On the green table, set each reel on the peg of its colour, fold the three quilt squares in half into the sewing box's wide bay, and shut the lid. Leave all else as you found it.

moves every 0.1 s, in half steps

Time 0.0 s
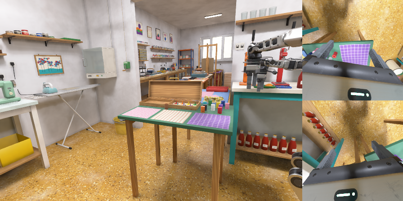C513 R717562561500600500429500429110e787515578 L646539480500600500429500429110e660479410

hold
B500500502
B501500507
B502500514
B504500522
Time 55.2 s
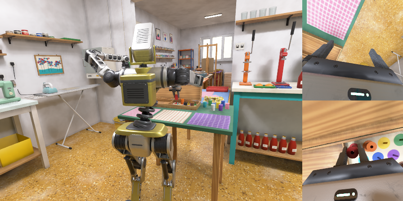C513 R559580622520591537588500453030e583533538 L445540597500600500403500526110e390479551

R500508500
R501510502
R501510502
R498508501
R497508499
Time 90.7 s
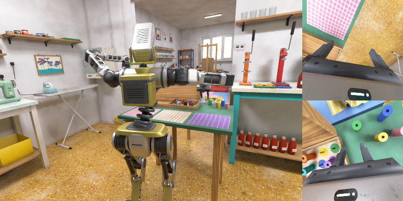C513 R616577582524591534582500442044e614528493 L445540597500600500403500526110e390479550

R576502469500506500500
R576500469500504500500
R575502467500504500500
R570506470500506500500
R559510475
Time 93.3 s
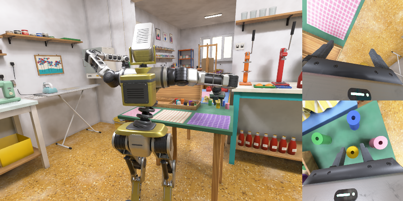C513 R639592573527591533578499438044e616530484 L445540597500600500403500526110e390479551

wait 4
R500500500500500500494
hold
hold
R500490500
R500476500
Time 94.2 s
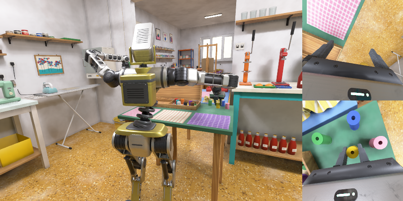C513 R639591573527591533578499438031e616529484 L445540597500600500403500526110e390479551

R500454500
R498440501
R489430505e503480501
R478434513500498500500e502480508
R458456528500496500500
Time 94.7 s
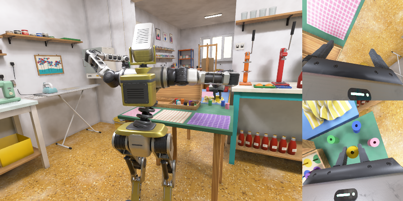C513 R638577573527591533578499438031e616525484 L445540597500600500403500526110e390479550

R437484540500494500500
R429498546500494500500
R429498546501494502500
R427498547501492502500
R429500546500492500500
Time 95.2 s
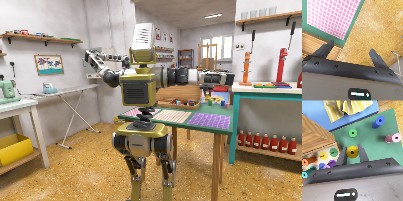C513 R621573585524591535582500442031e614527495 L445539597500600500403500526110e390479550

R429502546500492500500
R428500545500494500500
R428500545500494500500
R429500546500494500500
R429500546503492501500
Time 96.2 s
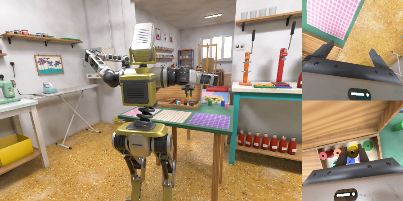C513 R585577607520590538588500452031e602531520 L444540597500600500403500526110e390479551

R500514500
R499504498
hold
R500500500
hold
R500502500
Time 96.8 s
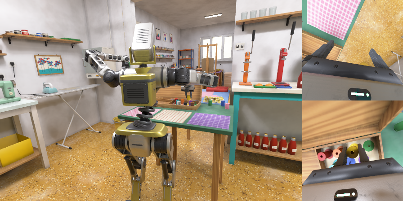C513 R585579607520590538588500452031e602532520 L445540597500600500403500526110e390479551

R500502500
R500504500
R500508500
R500510500
R500510500497500499500
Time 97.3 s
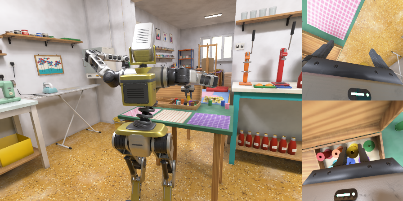C513 R585581607520590538588500453031e602533520 L445540597500600500403500526110e390479551

R500510500
R500510500
R500510500
R500510500
R500510500
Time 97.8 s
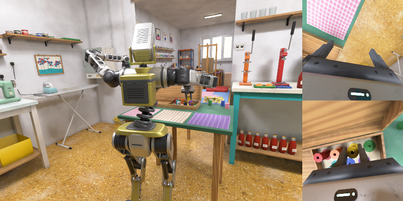C513 R585583607520591537588500453031e601534520 L445539597500600500403500526110e390479551

R500510500
R500510500
R500510500
R500510500
R500510500
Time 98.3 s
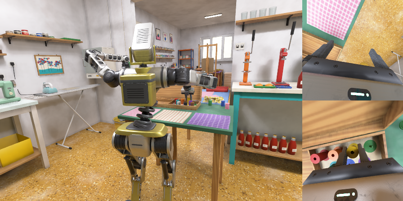C513 R585586607520591537588500453031e601535520 L445540597500600500403500526110e390479551

R500510500
R498510501
R498510501
R500508500
R502506499
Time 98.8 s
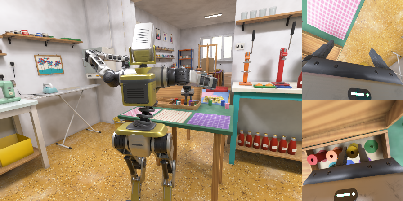C513 R585589608520591537588500453031e600536520 L445540597500600500403500526110e390479551

R502504499
hold
hold
hold
R500500500500500500510
R500500500500500500507
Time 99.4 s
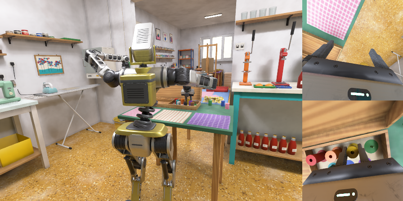C513 R585590607520591537588500453031e600536520 L445540597500600500403500526110e390479551

hold
hold
hold
hold
R500488500
R500474500
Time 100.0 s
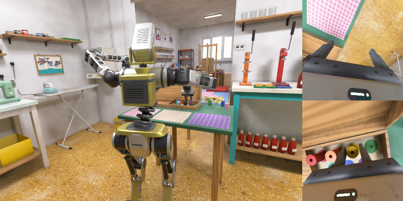C513 R585589607520591537588499453038e600536520 L445540597500600500403500526110e390479551

R500454500
R504442498
R524448486500504500500
R547466470500508500500
R566484458500510500500
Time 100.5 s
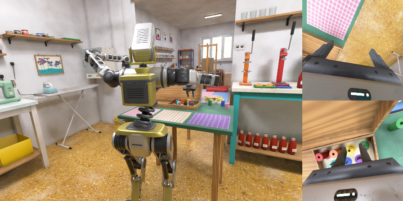C513 R590577604521591536587500450038e604531517 L444540597500600500403500526110e390479551

R572496455501510502503
R573504455501512502500
R575502454500512500500
R574502452499512498500
R573502453500512500500
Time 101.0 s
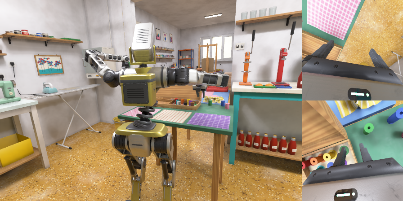C513 R611576591525591534581500441041e612529502 L445540597500600500403500526110e390479551

R573502455500512500500
R575502454500512500503
R575502454500510500500
R574502452500510500500
R573502453500512500500
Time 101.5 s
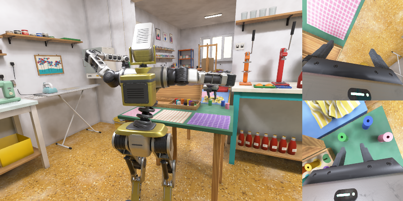C513 R631577579528591532574501433044e615527489 L445540597500600500403500526110e390479551

R573502453500512500500
R573502455500512500500
R573502455500512500500
R566506458500510500500
R556510463500510500500
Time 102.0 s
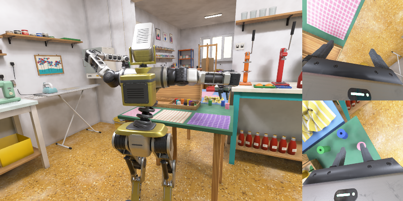C513 R651578566531591528566501425044e616525481 L445539597500600500403500526110e390479551

R534516479
R513520491
R504514498499500498500
hold
hold
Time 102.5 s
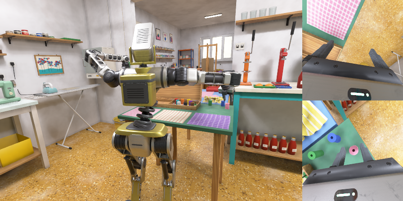C513 R655581563532591527564500423044e616526479 L445540597500600500403500526110e390479551

R498506501
R500514500
R500524500
R500530500
R500534500e500502504
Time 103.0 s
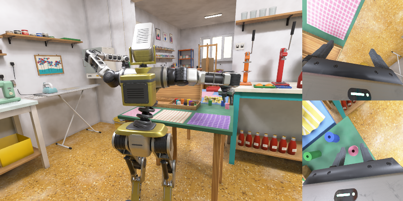C513 R655586563532591527564500423044e616527480 L445540597500600500403500526110e390479551

R500534500
R500524500
R500516500
R500508500
hold
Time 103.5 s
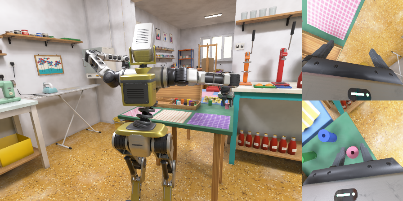C513 R655592563532591527564500423044e616528481 L445539597500600500403500526110e390479550

hold
R500498500500502500482
hold
R500500500
hold
R500500500500498500495
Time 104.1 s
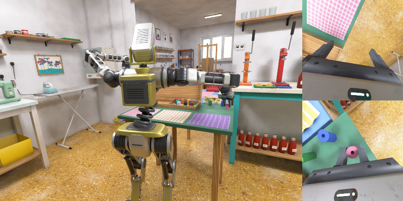C513 R655592563533591527563500423030e616528481 L445540597500600500403500526110e390479550

hold
hold
R500490500
R500476500
R500454500
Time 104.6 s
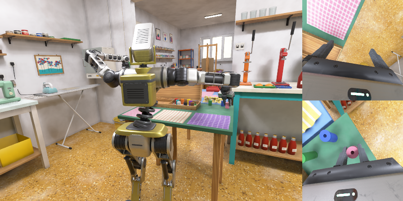C513 R655590563532591527564500423030e616527480 L445540597500600500403500526110e390479550

R498438501
R488430504
R473434509
R448456517498496501500
R427484525498492501500
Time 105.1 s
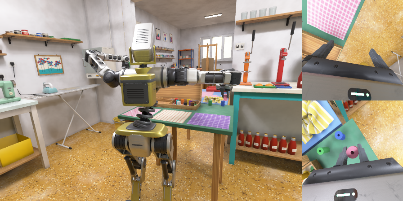C513 R649573565532591528565500424030e617524480 L445539597500600500403500526110e390479550

R418500528500490500500
R418502528500490500500
R417500526500492500500
R417500526500492500500
R416500528501492502500e496502533
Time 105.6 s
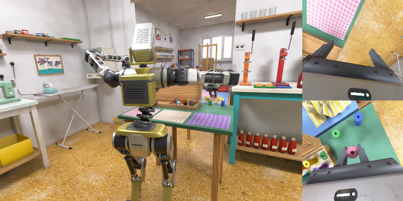C513 R626573573530591530571500430030e616526484 L445540597500600500403500526110e390479550

R418500528499492503500
R418500528500490500500
R417502526500490500500
R417500526500492500500
R418500528500492500500
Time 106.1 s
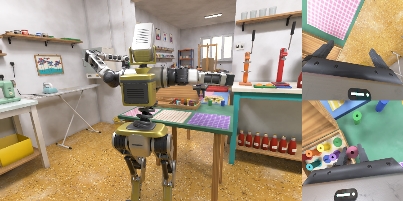C513 R603573580527591532577500436030e614528495 L445540597500600500403500526110e390479550

R418500528500492500500
R417500526498492501500
R417500526500492500500e479504553
R418500528500492500500
R418500528500492500500
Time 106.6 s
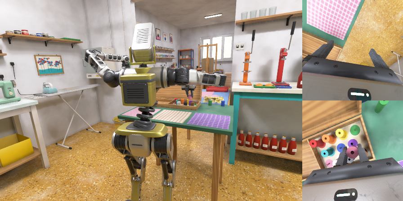C513 R581573587525591534581500442030e608530510 L445539597500600500403500526110e390479551

R416500528501490502500
R417498526501490502500
R417498526500492500500
R417500526500492500500
R419504527500492500500
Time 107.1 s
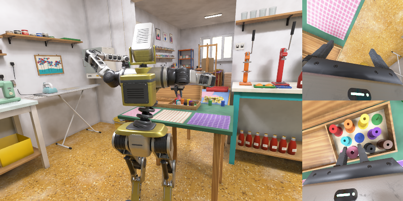C513 R560573594522591536585500448030e598532525 L445540597500600500403500526110e390479551

R430514521500494500500
R448526517500494500500
R471530510
R490526503
R498514501
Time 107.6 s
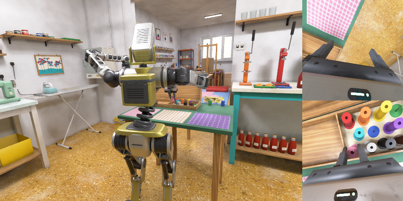C513 R546579598520591537588500452030e590535532 L445540597500600500403500526110e390479551

hold
R499500498
hold
hold
R500502500
